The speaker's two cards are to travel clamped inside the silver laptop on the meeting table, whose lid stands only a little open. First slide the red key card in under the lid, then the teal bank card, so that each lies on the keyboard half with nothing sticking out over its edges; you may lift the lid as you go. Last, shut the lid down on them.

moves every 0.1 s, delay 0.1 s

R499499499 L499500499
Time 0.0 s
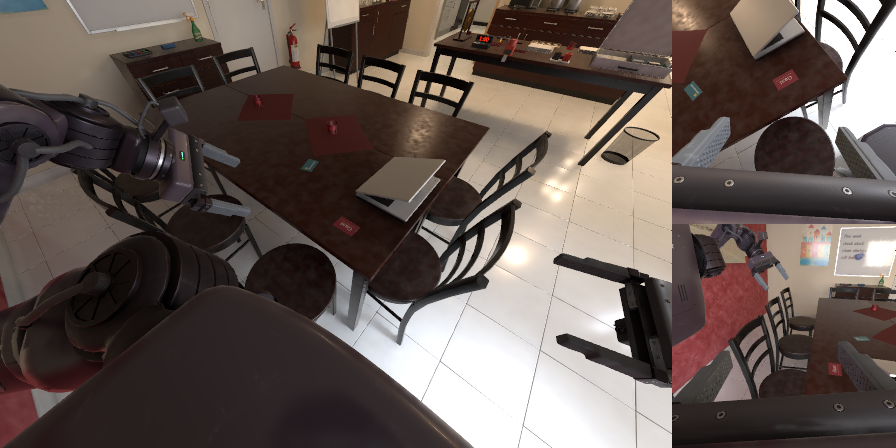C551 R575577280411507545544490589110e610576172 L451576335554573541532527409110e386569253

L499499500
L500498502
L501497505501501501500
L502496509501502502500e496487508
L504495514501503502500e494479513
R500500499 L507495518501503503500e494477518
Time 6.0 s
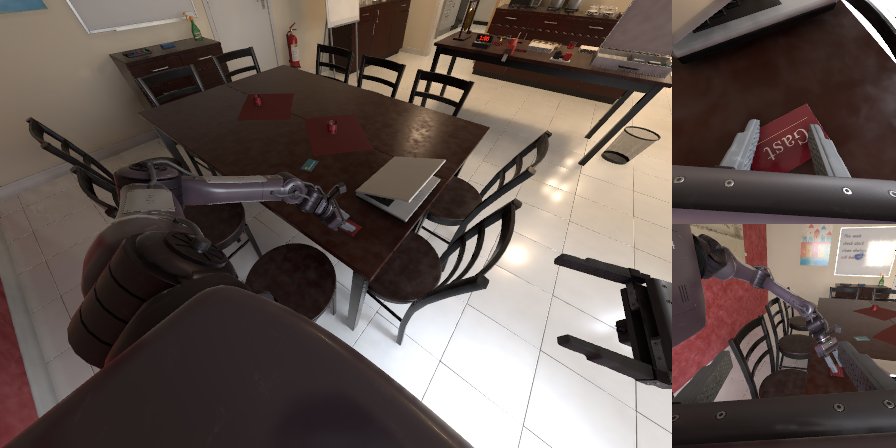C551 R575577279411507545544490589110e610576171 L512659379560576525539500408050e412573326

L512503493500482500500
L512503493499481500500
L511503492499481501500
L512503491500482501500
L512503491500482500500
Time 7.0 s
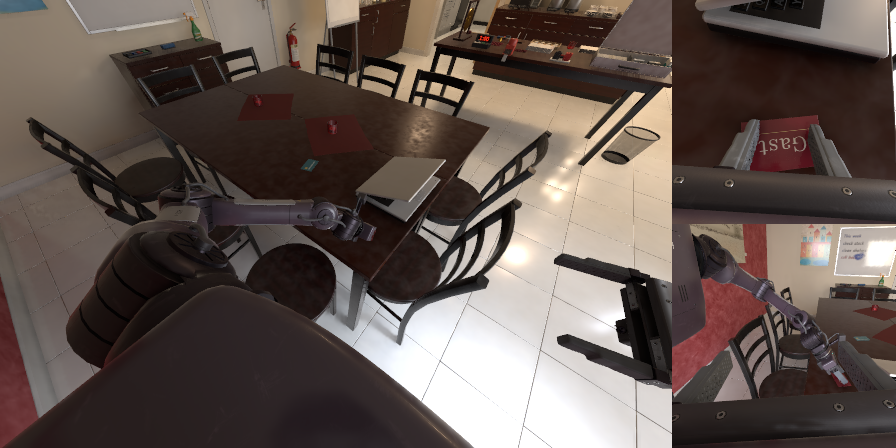C551 R575577280411507545544490589110e610576171 L524659373531576557588500452050e425590327

L512503491499482500500
L511503491499482500500
L511503491499482500500
L511503491499481500500
L511503491499481500500
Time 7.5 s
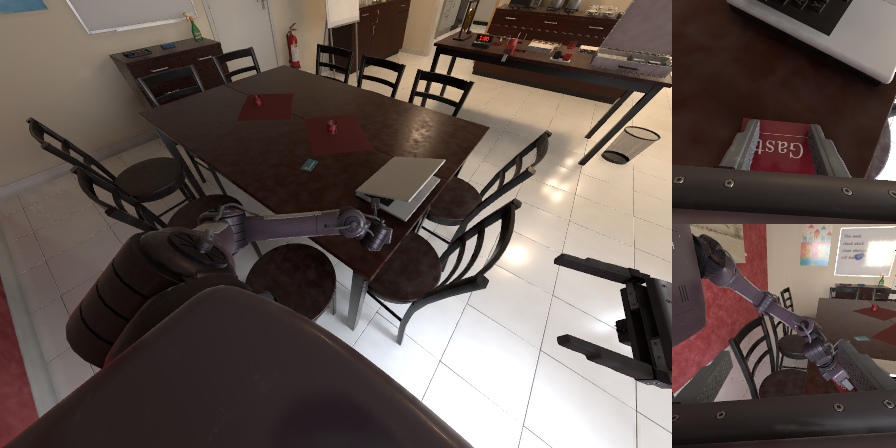C551 R574577279411507545544490589110e610576171 L531659369507576565599500489050e441604323

L512503491499482500500
L512503491499482500500
L511503491500482500500
L511503491500482500500
L512503491499482499500
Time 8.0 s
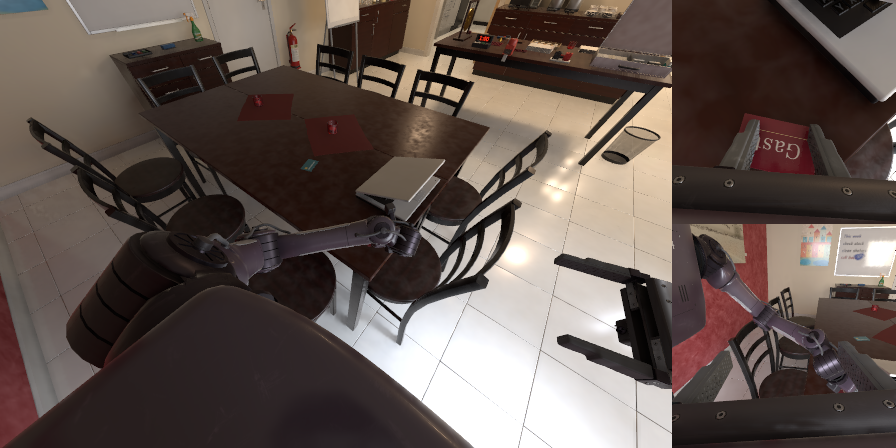C551 R574577279411507545544490589110e610576171 L537659365484576563597500524050e458611317

L512503491499482499500
L512503490499481500500
L512503490500481500500
L511503491500483499500
L507503494499490499500
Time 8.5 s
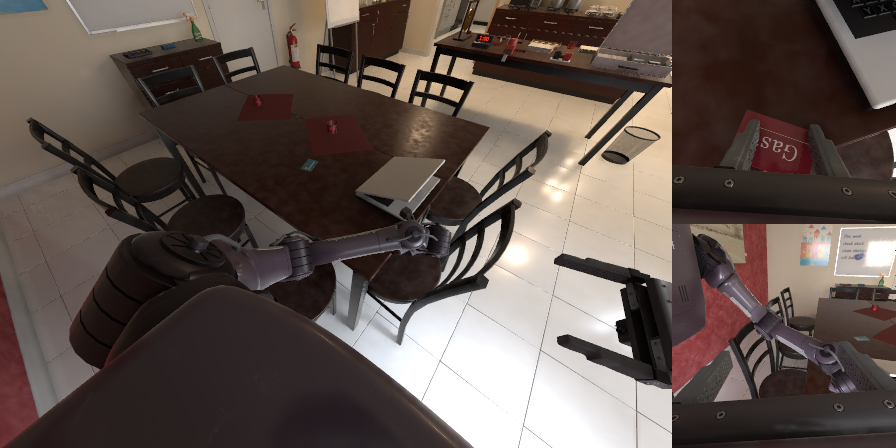C551 R574577279411507545544490589110e610576171 L544659361465576555585500553050e476611313

hold
hold
hold
L498503501500492500500
L497503502500484500500
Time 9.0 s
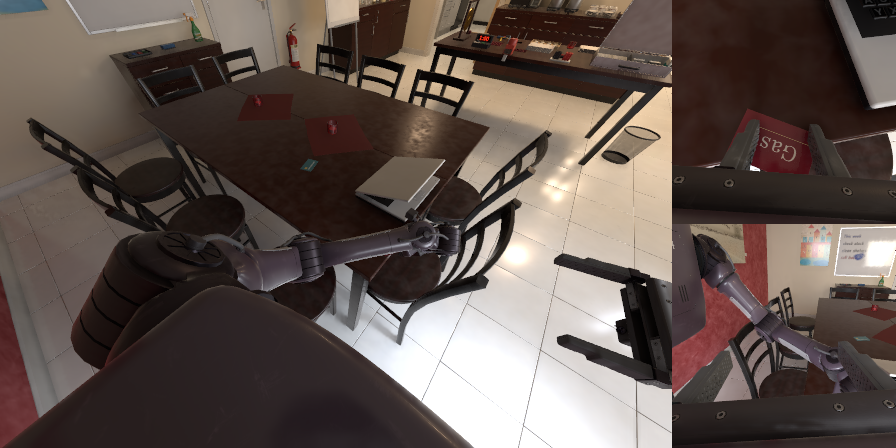C551 R574577279411507545544490589110e610576171 L545659360460576551578500562050e480610313

L496503503499482499500
L495503503499481499500
L495503503500481500500
L495503503500481500500
L495503503500481500500
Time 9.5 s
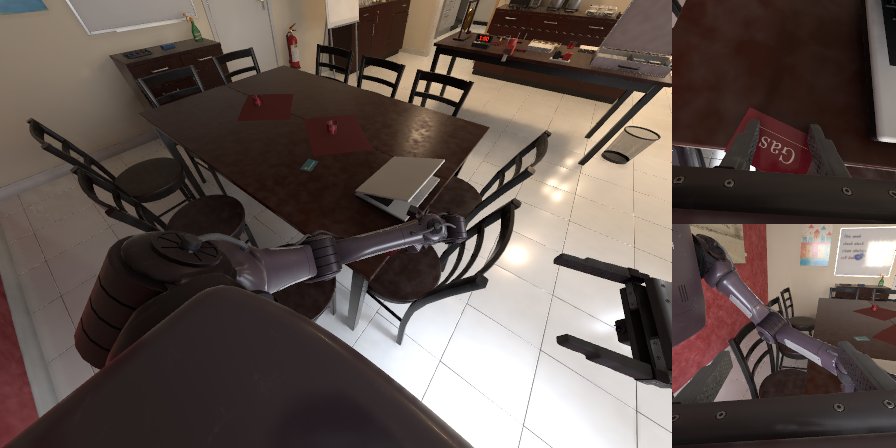C551 R574577280411507545544490589110e610576171 L544659361446576536555500583050e490606312

L495503503500481500500
L495503503500481499500
L495503502500483499500
L496503500500490500500
L497503500500496500500
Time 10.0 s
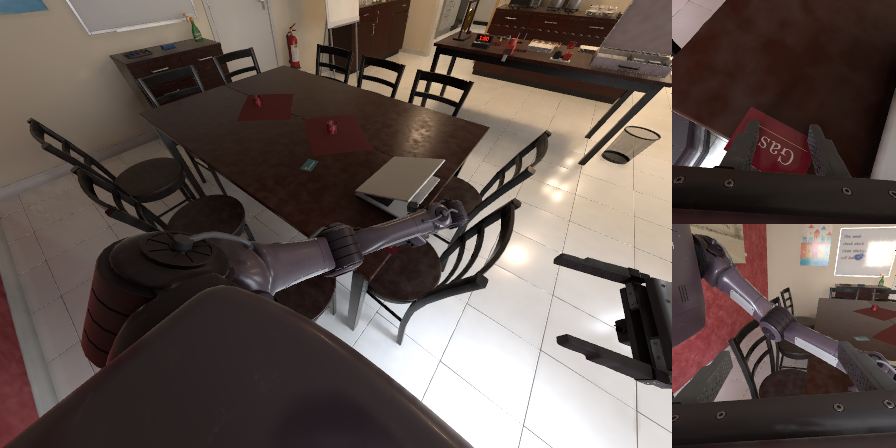C551 R574577280411507545544490589110e609576171 L543659363437576516524500597050e499599312

hold
hold
L500503497
L502502495
L502496495
